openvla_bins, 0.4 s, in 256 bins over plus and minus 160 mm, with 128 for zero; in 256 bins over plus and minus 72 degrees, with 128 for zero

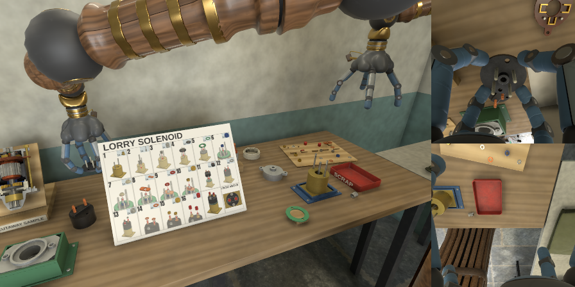R 569 -169 944, 3 90 43, 90 16 -40, 195, tips 0 -109 179, 146 0 158, 0 109 179, -146 0 158. L -433 71 864, 3 90 43, 65 -35 68, 65, tips 0 42 178, 41 0 178, 0 -42 179, -43 0 179. Base. Camera 569, -3 -90 -43

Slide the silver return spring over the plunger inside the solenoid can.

128 140 124 128 132 130 218 128 138 128 128 128 128 128 115 128 128 128 128 128 128 128 128 128 128 65 128 128 128 128 128 128 128 128 128 128 128 128 128 128 128
